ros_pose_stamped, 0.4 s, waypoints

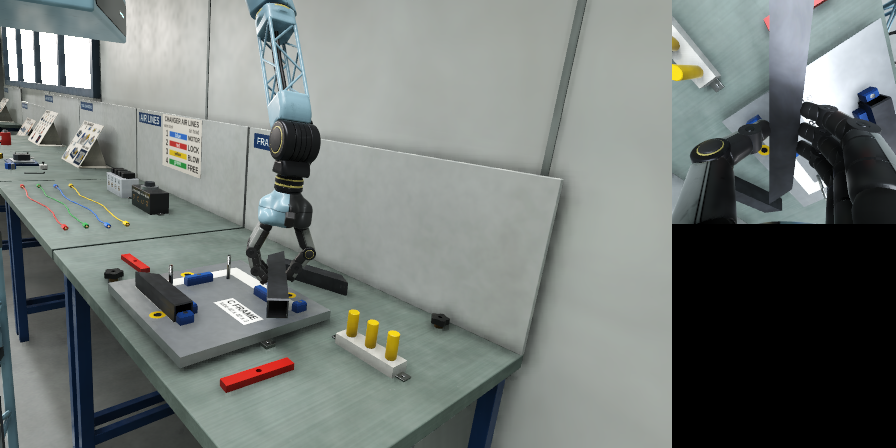R 479 111 142, -6 0 -100, -98 18 6, 34, tips 0 -29 175, 30 28 178, 0 28 178, -30 28 178. Camera 277 -772 481, 34 91 -24, 94 -32 10
pose: {position: {x: 0.4794, y: 0.1110, z: 0.1416}, orientation: {x: 0.639, y: -0.769, z: -0.019, w: 0.021}}
gripper: {position: 0.0340}
thumb: {thumb_x: 0.0000, thumb_y: -0.0292, thumb_z: 0.1754}
index: {index_x: 0.0303, index_y: 0.0281, index_z: 0.1778}
middle: {middle_x: 0.0000, middle_y: 0.0280, middle_z: 0.1779}
ring: {ring_x: -0.0303, ring_y: 0.0281, ring_z: 0.1776}

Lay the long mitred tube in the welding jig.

pose: {position: {x: 0.4842, y: 0.2505, z: 0.1414}, orientation: {x: 0.806, y: -0.592, z: -0.015, w: 0.024}}
gripper: {position: 0.0190}
thumb: {thumb_x: 0.0000, thumb_y: -0.0037, thumb_z: 0.1659}
index: {index_x: 0.0303, index_y: 0.0151, index_z: 0.1742}
middle: {middle_x: 0.0000, middle_y: 0.0141, middle_z: 0.1743}
ring: {ring_x: -0.0303, ring_y: 0.0152, ring_z: 0.1740}
